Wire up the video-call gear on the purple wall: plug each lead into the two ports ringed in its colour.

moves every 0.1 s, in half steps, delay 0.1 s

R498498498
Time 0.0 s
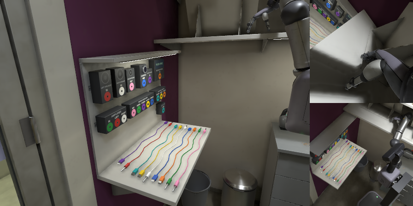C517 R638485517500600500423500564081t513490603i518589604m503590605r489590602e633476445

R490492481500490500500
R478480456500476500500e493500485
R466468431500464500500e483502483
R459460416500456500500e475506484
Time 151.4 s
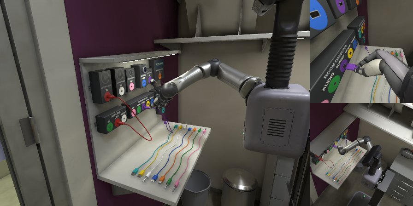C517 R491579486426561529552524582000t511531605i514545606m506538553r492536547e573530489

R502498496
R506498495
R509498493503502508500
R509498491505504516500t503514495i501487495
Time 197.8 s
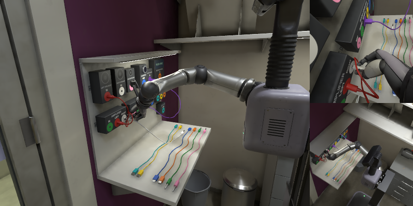C517 R465579449418556505543557570003t508528604i514549605m506537556r491535549e550536471

Rt505495500i499507500r500500505
Rt503496500m500500502r500500503
Rt501499500i500501500r500500502
R502498496t499500500r500500502
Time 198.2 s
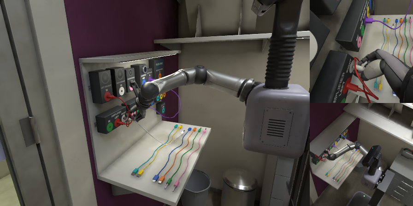C517 R464579448418556505543557570011t514523604i513556605m506536561r492534555e550536471

R511498493t499501500
R519498488
R528500482
R530500480
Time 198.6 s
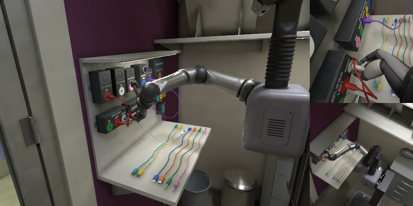C517 R466579448418556505543557570010t513524604i513555605m506536562r492534556e550535472

Rr500500499
R513500491
hold
Rt500503500i500497500
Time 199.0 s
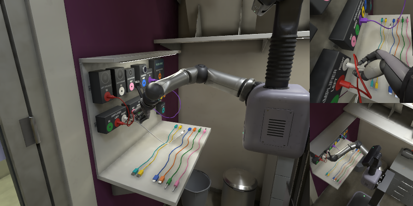C517 R469579446417556505543557570010t513524604i513555605m506536562r492534556e551535472

Rt499504500i500496500
Ri500496500
Rt500504500i501495500
Rt500504500i500496500
Ri500495500
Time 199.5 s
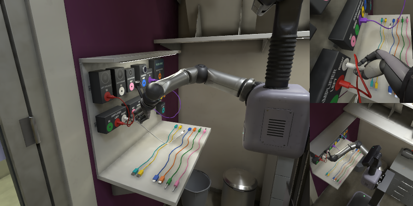C517 R469579446418556505543557570004t512528604i513551605m506536562r492534555e551535473

Rt500504500i500495500
Rt500504500i501495500
Rt501503499i501496499
Rt501511496i502488495m500500499r500500498
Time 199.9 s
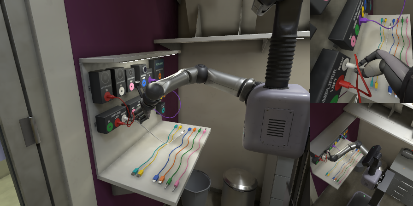C517 R469579446418556505543557570000t513531605i513547606m506536562r492534555e551535473

Rt502518493i503481492m500500497
Rt502520492i504479491r500500497
Rt502520492i504479491m500500497
R498498498t502516494i503482492m500500497r500500498
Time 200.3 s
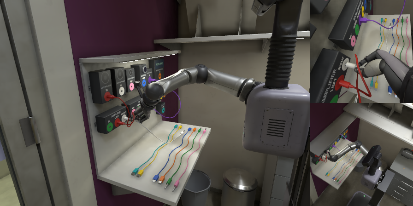C517 R469579446418556505543557570000t513532604i514546606m506537559r492534553e551535473

R494498499t501510497i502489496r500500498
R486498503m500500497r500500498
R476498504t501511496i502488495r500500498
R465500507t502513495i503485494m500500498r500500498
